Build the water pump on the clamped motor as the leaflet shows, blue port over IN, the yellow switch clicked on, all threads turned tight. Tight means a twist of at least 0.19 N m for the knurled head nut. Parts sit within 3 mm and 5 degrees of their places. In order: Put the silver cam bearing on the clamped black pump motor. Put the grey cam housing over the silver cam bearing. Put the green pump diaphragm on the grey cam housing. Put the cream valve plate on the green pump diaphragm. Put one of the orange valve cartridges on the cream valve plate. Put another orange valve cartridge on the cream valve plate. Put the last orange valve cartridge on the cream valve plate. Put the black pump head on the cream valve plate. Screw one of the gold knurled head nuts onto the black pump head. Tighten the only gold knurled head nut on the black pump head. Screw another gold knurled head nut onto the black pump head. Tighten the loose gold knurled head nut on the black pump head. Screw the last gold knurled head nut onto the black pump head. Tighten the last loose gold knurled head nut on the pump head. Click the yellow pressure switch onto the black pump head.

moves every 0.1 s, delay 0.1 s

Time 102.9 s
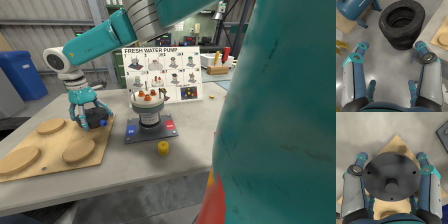C535 R420568340500600500520500402119t500434623i567500624m500566623r433500624e488489333 L376509210437571532515470594122t500568623i568500623m500433624r432500623e403452123 E442535

Rt500503501i496500501m500495501r504500501
Rt500511503i482500503m500481503r519500503
Rt500525502i462500500m500461500r538500500
Rt500533499i452500495m500451495r549500495
hold
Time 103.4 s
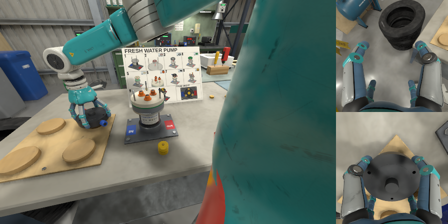C535 R420568340500600500520500402108t500439625i560500625m500560624r439500624e488489333 L376509210437571532515470594122t500568623i568500623m500433624r432500623e403452123 E442535

hold
Ri453500494m500452494
hold
R501498499t500530499i454500495m500454495r546500495
R501493499i455500495r545500495
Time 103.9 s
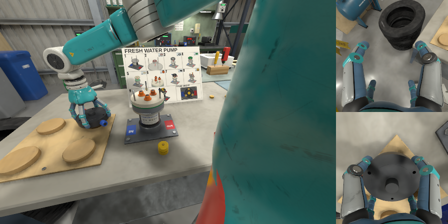C535 R420567340500600500520500402108t500439624i560500625m500560624r439500625e488489333 L376509210437571532515470594122t500568623i568500623m500433624r432500623e403452123 E442535

R500485500t500529499i456500496m500455496r544500496
R500471500500499501500
R502460500500497500500
R505461500500487500500i457500496m500456496r543500496
R508467500500477500500
